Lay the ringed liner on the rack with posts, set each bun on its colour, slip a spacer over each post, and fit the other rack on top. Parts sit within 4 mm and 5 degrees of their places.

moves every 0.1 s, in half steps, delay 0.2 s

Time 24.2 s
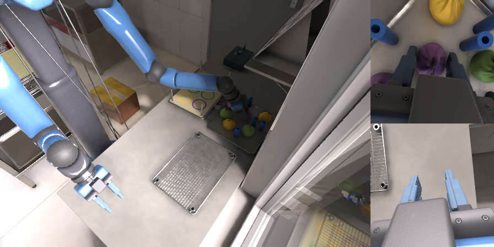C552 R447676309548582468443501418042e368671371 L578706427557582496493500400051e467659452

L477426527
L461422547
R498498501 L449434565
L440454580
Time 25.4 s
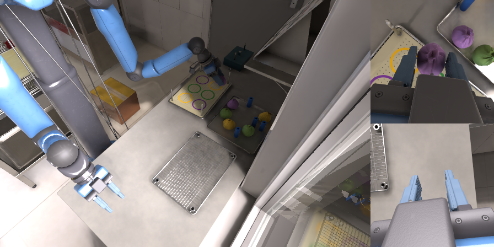C552 R447676309548582468443501418042e368671371 L546685467557582495492500400049e441670465

L435522583
L441534575
L461540550
L480538525
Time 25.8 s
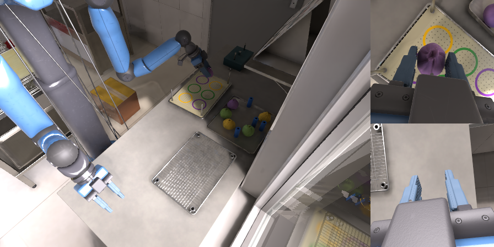C552 R447676309548582468443501418042e368671371 L531689486558582495492500400048e429671466

L494524509
L499508503
hold
hold
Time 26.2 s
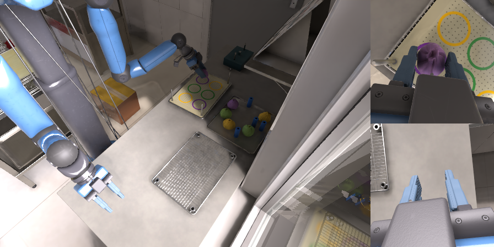C552 R447676309548582468443501418042e368671371 L527695491557582495492500400048e423671464

L498518501
L498538501
L498538501
L500526500500500500520
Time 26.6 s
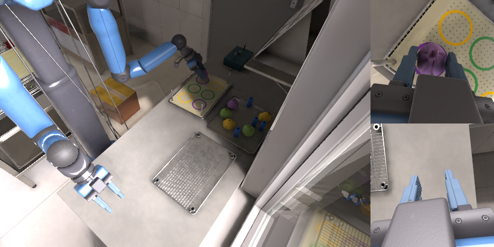C552 R447676309548582468443501418042e368671371 L527698492557582495492500400048e423671464

L500512500
hold
hold
L500500500
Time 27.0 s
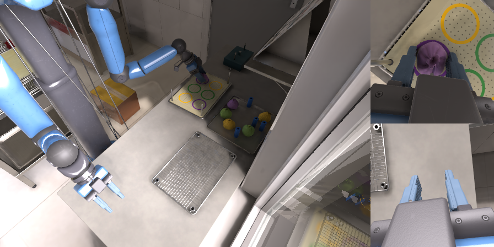C552 R447676309548582468443501418042e368671371 L527703492558582495492500400059e422671464

hold
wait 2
L500472500
L502446496
L509428477
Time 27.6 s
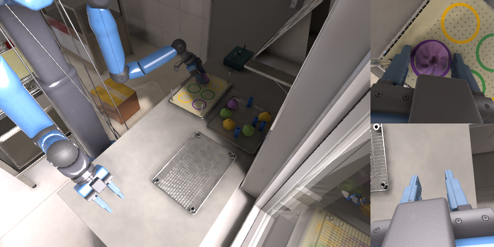C552 R447676309548582468443501418042e368671371 L527703492557582495492500400068e422671464

L516428458501502502500
L520452444503514505500
L521484434504528507500
L529500416504532509500
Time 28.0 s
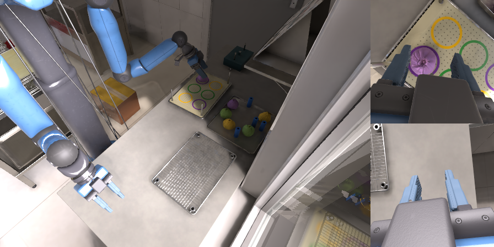C552 R447676309548582468443501418042e368671371 L529689487557582495492500400068e426671465

L533502401504532509500
L535500393504532509500
L535502393504532509500
L535502393505532508500
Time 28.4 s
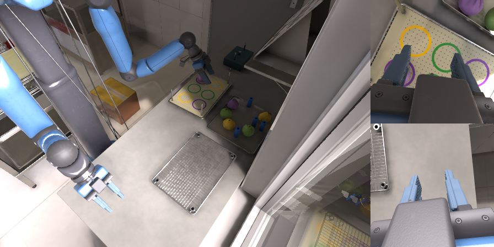C552 R447676309548582468443501418042e368671371 L535687469550586487470503405068e434671466

L535500393505534508500
L535500396503532508500
L535500396503532508500
L535500396504532509500
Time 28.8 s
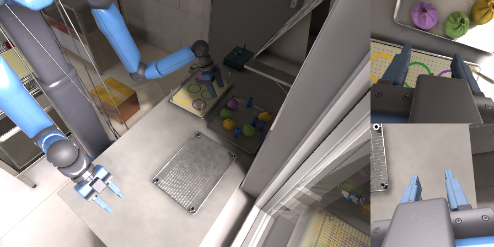C552 R447676309548582468443501418042e368671371 L543687445539590480447504415068e447668463

L532500400504532509500
L524502420503528508500
L518504443503526505500
L512514461502518503500
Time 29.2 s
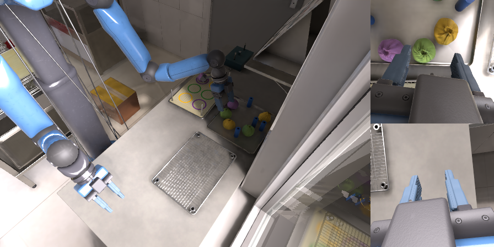C552 R447676309548582468443501418042e368671372 L551688422527593474428502431068e462662455

L509520470499510503500
L505514485
L502504496500500500500
hold
